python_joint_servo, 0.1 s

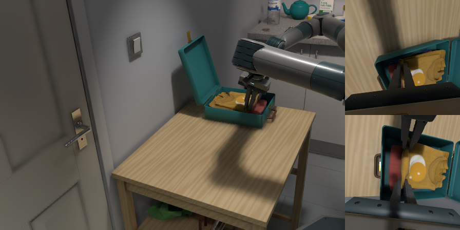R joints 74 81 -83 135 -109 74 -18, 462 -391 81, 26 6 -96, 93 -29 23, 10. L joints 101 -15 -111 89 87 -58 -1, 499 -269 81, 18 -20 -96, 93 -29 24, 9. Torso joints 634. Base. Camera 401 1249 858, 26 -84 -47, -96 -26 -7
right.servo_j([1.292, 1.408, -1.454, 2.349, -1.901, 1.285, -0.308])
right.gripper.move(0.010)
left.servo_j([1.770, -0.262, -1.934, 1.561, 1.523, -1.006, -0.024])
left.gripper.move(0.009)
torso.move(0.634)
base.move(0.000, 0.000, 0.000)

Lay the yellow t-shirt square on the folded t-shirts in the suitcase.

right.servo_j([1.290, 1.429, -1.452, 2.362, -1.892, 1.278, -0.333])
right.gripper.move(0.009)
left.servo_j([1.777, -0.273, -1.929, 1.575, 1.518, -1.014, 0.019])
